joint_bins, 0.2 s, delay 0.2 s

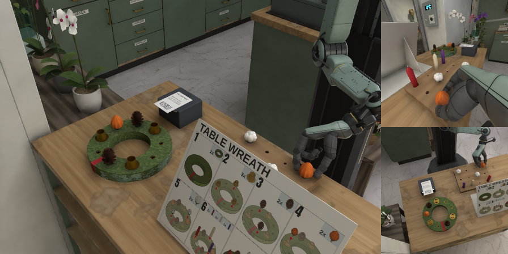R joints -55 -10 108 -52 -94 137, 445 183 54, 61 18 -77, 28 -96 0, 21, tips 19 27 149, 20 83 151, 8 52 89, -13 49 80. Torso joints 781. Camera 1199 553 810, -51 -60 -61, -75 66 -1

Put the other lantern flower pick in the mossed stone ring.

128 128 132 128 126 125 11 128 129 128 128 127 128 127 128 126 128 128 127 128
